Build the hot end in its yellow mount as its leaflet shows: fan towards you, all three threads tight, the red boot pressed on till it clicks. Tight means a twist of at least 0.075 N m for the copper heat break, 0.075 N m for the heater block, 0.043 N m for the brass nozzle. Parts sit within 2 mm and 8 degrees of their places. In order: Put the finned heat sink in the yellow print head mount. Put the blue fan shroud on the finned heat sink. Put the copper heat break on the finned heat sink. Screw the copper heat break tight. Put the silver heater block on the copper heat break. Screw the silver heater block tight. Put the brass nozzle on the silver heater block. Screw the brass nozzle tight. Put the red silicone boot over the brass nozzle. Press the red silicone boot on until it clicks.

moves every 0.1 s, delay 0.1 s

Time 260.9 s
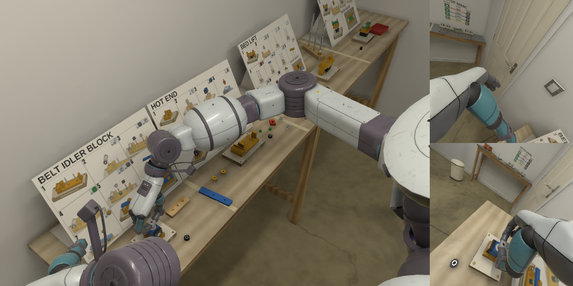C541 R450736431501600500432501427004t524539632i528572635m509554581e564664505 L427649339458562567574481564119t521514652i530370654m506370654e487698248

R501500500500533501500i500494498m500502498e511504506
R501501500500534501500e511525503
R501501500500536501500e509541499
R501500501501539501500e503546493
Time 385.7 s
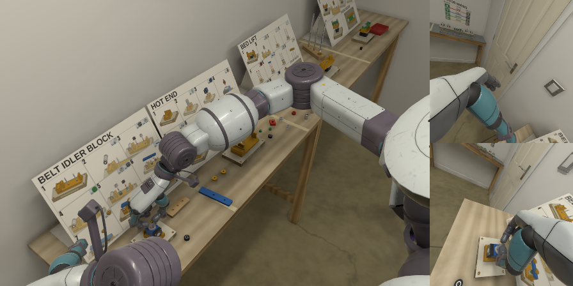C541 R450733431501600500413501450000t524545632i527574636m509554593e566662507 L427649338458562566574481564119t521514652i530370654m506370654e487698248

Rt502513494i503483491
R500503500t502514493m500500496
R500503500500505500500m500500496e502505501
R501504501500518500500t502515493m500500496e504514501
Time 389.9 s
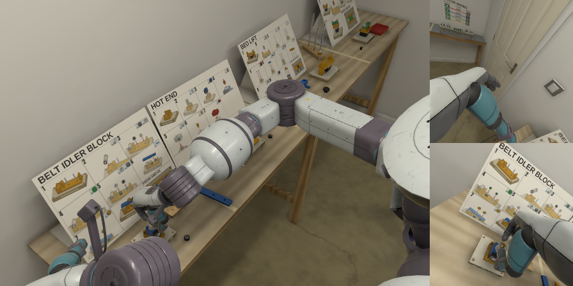C541 R451732431500600500424500565010t524537633i526580635m509554593e553670497 L427649339458562566574481564119t521514652i530370654m506370654e487698248

R500498501
hold
hold
hold
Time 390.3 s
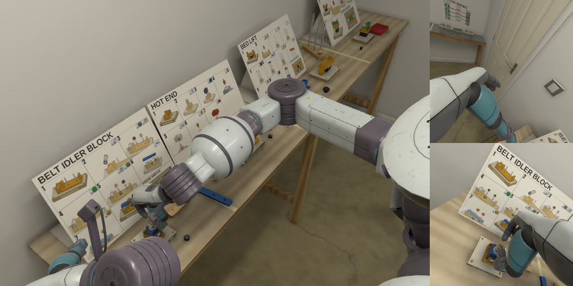C541 R451731432500600500424500565009t524538633i526579635m509554593e553670497 L427649339458562566574481564119t521514652i530370654m506370654e487698248

Rt500502500i500498500
Rt500501499i500498499m500500499
Rt500499500i500499500m499500500
Rt500499500
Rt500503499i500496499m500500498
Rt500501500i500499500m501500500
R500499500t500496500i500505500m500500501
R500497500t500495501i499506501
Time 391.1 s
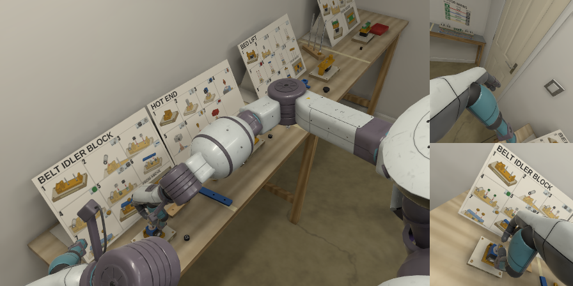C541 R451731432500600500424500565007t524538633i526577635m509554592e553670497 L427649339458562566574481564119t521514652i530370654m506370654e487698248

R500496500
R500497500
hold
hold
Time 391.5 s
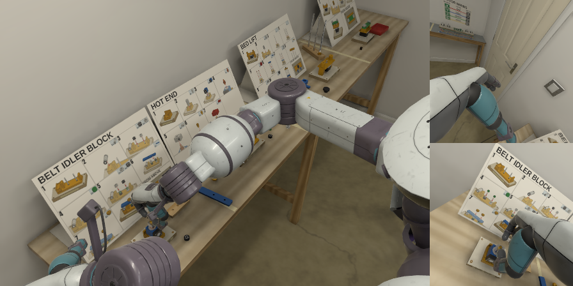C541 R451730432500600500424500565014t524534633i526582635m508554593e553669497 L427649339458562566574481564119t521514652i530370654m506370654e487698248

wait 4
R500504500500477499500t500504500i501496500e516497512
R499508500500455499500t500505500i501495500e531493523
R500506502499448500500i501495500e536492525
R500501501498452501500i500496500e528486519
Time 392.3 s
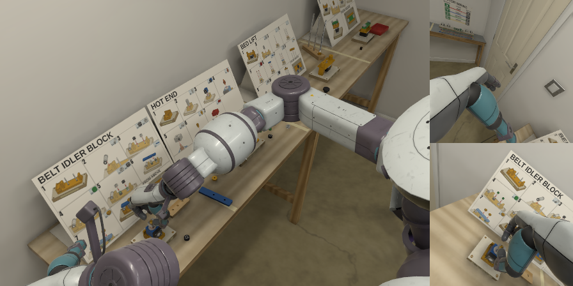C541 R451732431501600501405501532008t524538633i527578635m508554593e561667503 L427649338458562567574481564119t521514652i530370654m506370654e487698248

R499499500498456501500
R498500500498460500500t500501500
R498500500498463500500t500499500e507493505
R498499501498467500500t500501499i501497499m500500498
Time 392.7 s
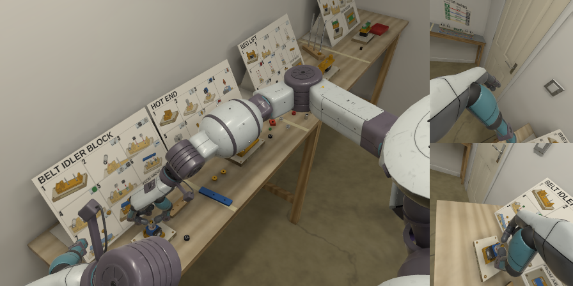C541 R451733431501600501404501474005t524539633i526576635m508554593e566663507 L427649338458562566574481564119t521514652i530370654m506370654e487698248

R498502501498479501500t500502500i500500499m500501500
R499505500t500502500i500499500m500500501
Rt500504501i500496501m500500501
Rt500504501
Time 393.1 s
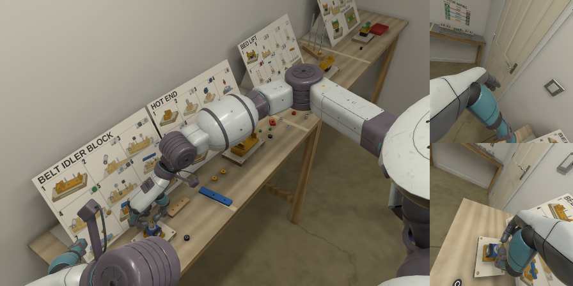C541 R450733431500600500413500451003t524541633i527575635m508554593e567663507 L427649339458562566574481564119t521514652i530370654m506370654e487698249

Rt500504500i501495500
Rt500499500i501495500
Rt500502499i500497499
Rt501509496i501493496m500500497
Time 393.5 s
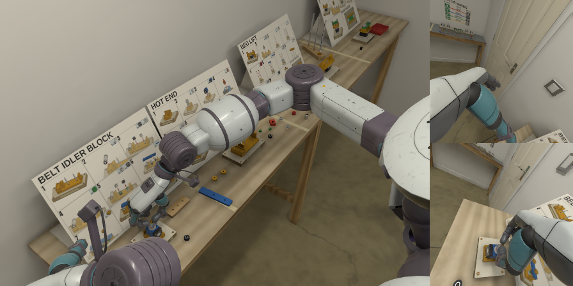C541 R450733431500600500413500451000t524543634i527570636m508554593e567663507 L427649338458562566574481564119t521514652i530370654m506370654e487698248

Rt502515493i502488493m500499496
R500504500500502500500t502516492i503486492m500500496
R501503500500513500500t502515493i503486493m500500496e503512500
R501504501501526499500m500500496
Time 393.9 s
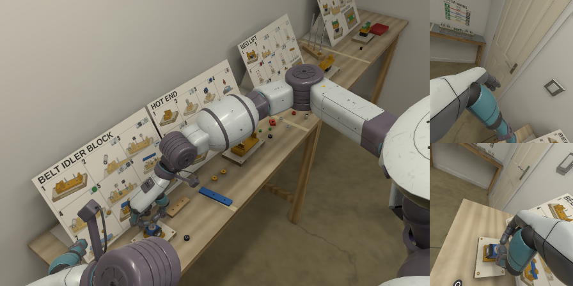C541 R450733431500600499412499453000t525545632i528569634m508554589e567665507 L427649339458562566574481564119t521514652i530370654m506370654e487698248

R501504501501534499500i502486492m500500496
R501504501501535500500t503516492m500500496
R501504500501536500500
R501504500501536500500m500500496
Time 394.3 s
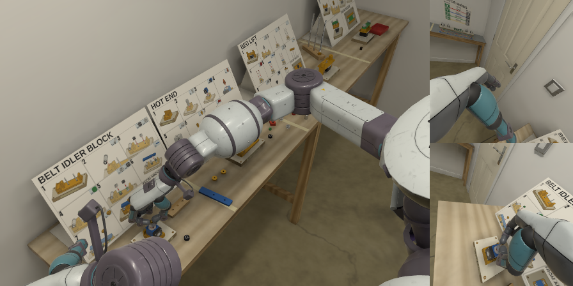C541 R451733431501600499401501490000t523545633i529569635m508554584e566667506 L427649338458562566574481564119t521514652i530370654m506370654e487698248

R502504500501536500500
R502504500501536500500e478507485
R502504500502536500500t507515492m500501498e474505482
R501504500502533499500e473506480
